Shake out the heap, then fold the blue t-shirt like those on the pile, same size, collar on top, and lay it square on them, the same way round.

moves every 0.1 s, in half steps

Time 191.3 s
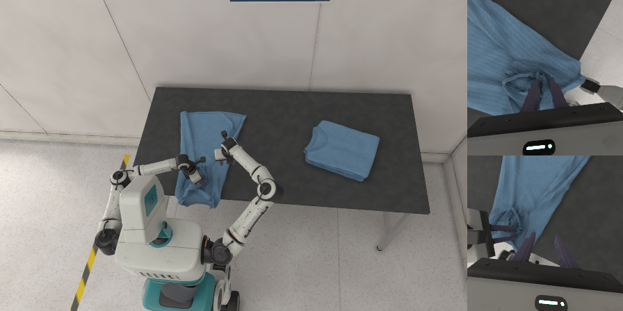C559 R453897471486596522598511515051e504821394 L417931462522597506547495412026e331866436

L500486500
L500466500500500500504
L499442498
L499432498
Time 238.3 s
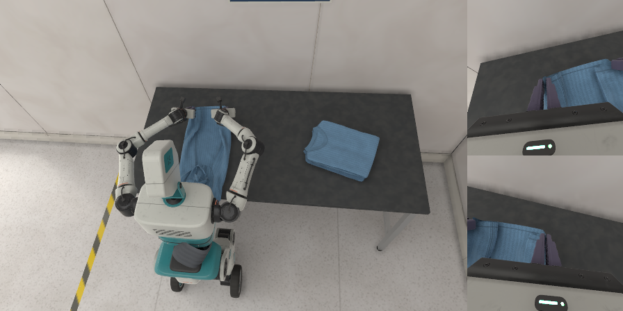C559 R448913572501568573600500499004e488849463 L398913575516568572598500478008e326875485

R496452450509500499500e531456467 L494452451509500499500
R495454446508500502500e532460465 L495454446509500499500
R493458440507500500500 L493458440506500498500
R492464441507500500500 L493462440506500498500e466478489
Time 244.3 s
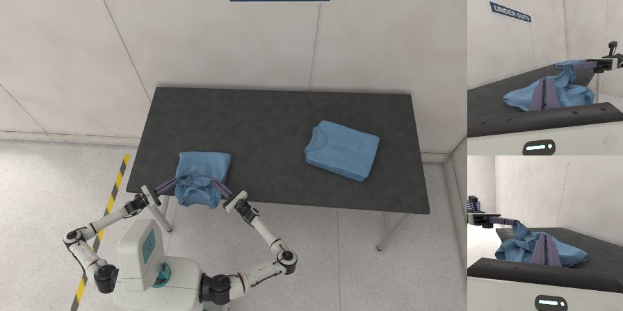C559 R434914454430493571571500570004e518895344 L384914458585493553553500415005e273896374

R497510485513498513500 L500510486510502486500
hold
L500500500500502500500
hold
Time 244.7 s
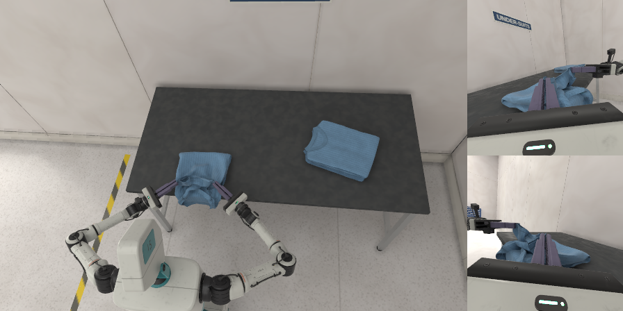C559 R434915452430487570571500571004e517900343 L384915456585488552552500415005e274900374

hold
hold
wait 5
R506504491502502503500 L496504493502498496500
R511508481506504506500 L488508486504496492500
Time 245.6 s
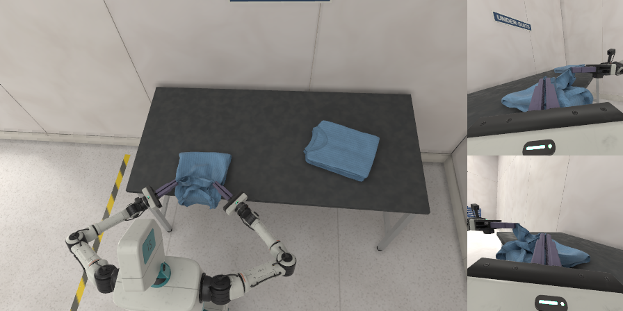C559 R435915452430487571571500570004e517900342 L384915456584487552552500415005e274900373

R513510477507506507500 L485510481506494491500e495532474
R512510478508506509500 L485508481508494490500
R509512477508506509500 L488512482506494491500
R507514478508506509500 L489514481506494491500
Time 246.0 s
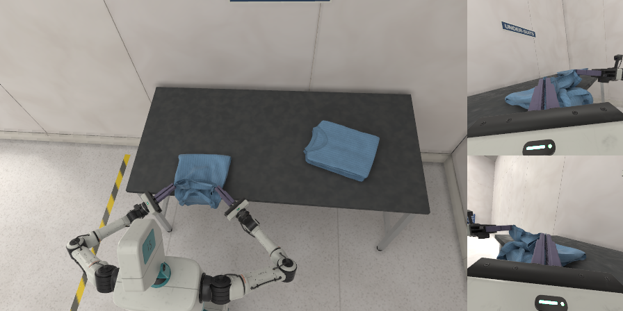C559 R437917447435478573574500567004e517905337 L381918452581479555556500417005e273907368

R504514478509506506500 L489514481506492491500
R504516478508508504500 L489516481506492491500
R504516478506508506500 L491516479506492491500
R503518479507508507500 L491518479504490492500
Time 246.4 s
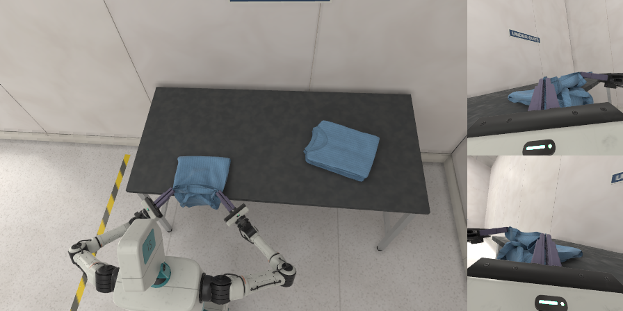C559 R438921442440472575578500562004e516910334 L378921447576471559561500421005e273912364

R503520479507510507500 L493520478506490494500
R503520479506510506500 L494520480506492494500
R500512486 L497512488
L499504496502498499500
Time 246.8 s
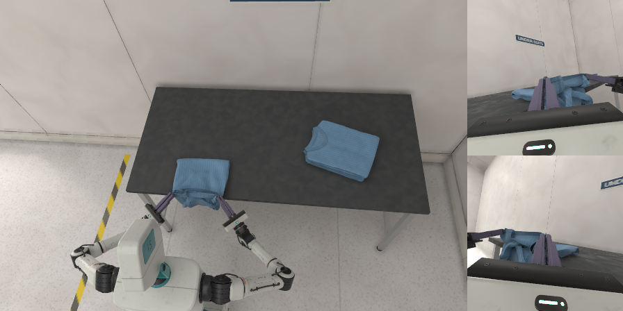C559 R439925438446466577582500558004e514914331 L377925444571466562566500425005e275917360

R500500500502500499500 L500500500
hold
R500500500500500500500
hold
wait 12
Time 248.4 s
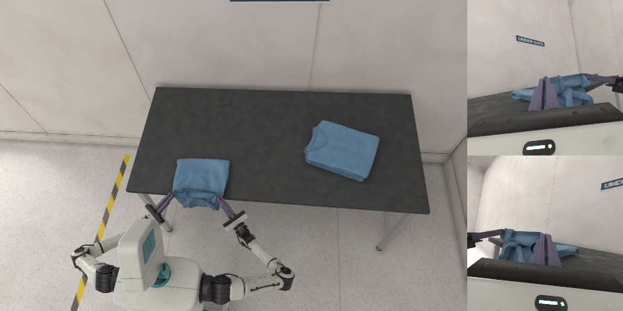C559 R439925437446466577582500558004e514914331 L377925444571466562566500425005e275917360

R501502497512500499500 L501502497512500499500
R498504494522500497500 L500504493522500497500
R497506492527500497500 L499504491527500497500
R499504491528500498500 L499504491527500497500
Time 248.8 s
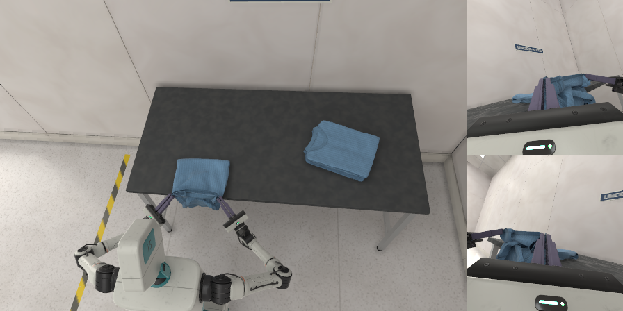C559 R439925436445457571582491557004e511918333 L377925442570457557566510425005e278920362

R499504491528500498500 L499504491527500497500
R499504491525500498500 L499504491525500498500
R499502496515500497500 L499502496515500497500
hold
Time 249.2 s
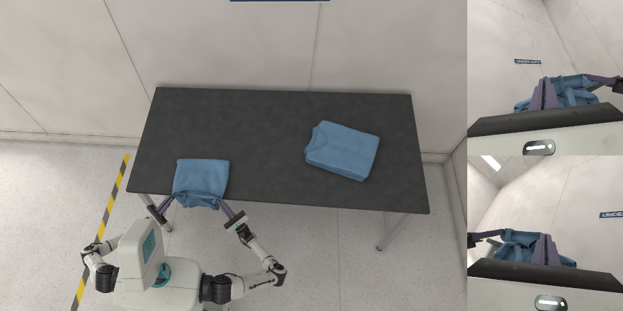C559 R438926435444446563581480555004e507922337 L377926441569446548566520428005e283923364

hold
hold
L499502498
hold
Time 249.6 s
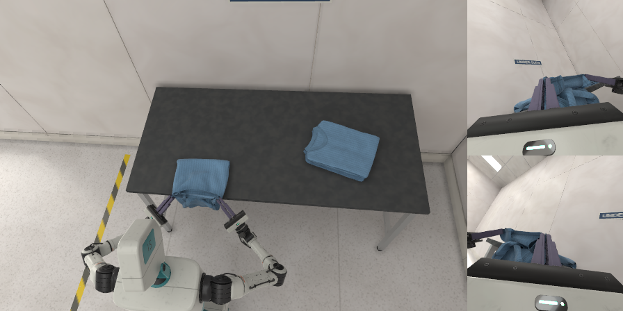C559 R438926435444446563581480555004e507922337 L377926441569446548566520428005e283924364

L500500500
R500500500500500500531 L500500500501500502530
hold
L500500500
hold
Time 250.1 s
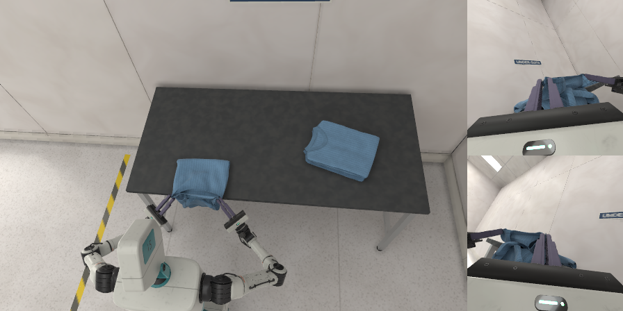C559 R438926435444446563581480555004e507922337 L377926441569446548566521428026e283923364

hold
hold
hold
hold
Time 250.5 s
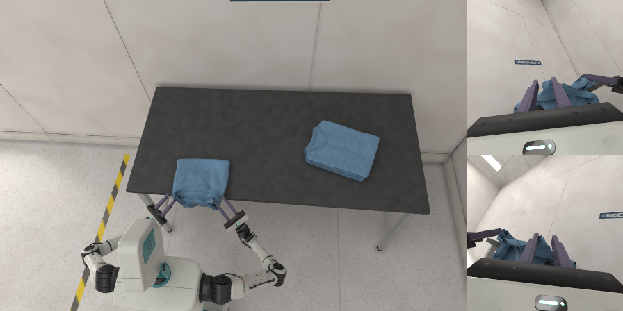C559 R438926435444446563581480555035e507922337 L377926441569446548566521428035e283923364

hold
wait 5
R506512477 L490512478
R512522453 L480522458
R513522451 L477522455
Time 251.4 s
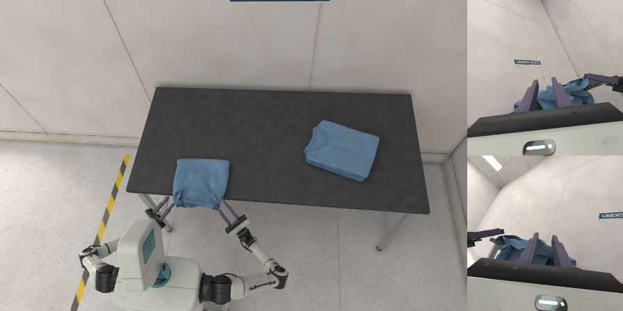C559 R440929428444446563581480555035e508922334 L374929435569446548566521428035e281923361

R509520460 L480518463499500498500
R505516468495498511500 L483514475490506492500
R499510474489494519504 L487510484481512486503
R497508478487492523500 L487508487476512485500
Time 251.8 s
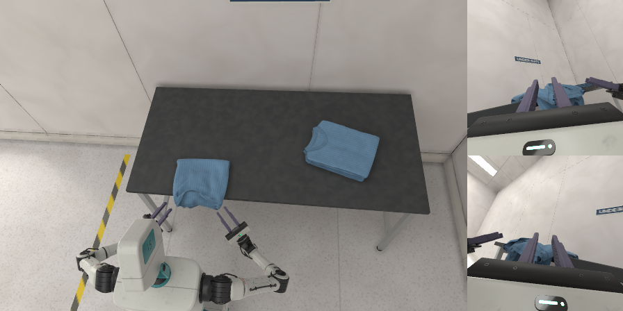C559 R441932422447445565581490558037e509923329 L370932430568447550563509423035e278923358

R500508478485492524505 L487508487476512485505
R500508478484492523500 L488508489477514487500
R500510478484492523500 L489508491477514487500
R498508479487492523500 L489506491476512485500
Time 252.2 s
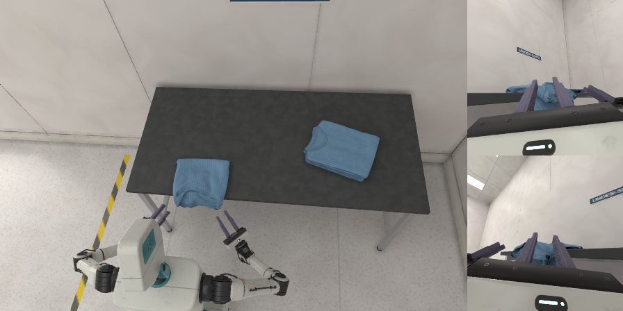C559 R441934417454444568577512562040e509924326 L368934427568449553555487417040e276921356

R499508481487494523504 L488506489477512484503
R499508481486494522500 L489508491478514486500
R499508481484492523500 L489508491477514487500
R501508483485492524500 L490506492476512485500
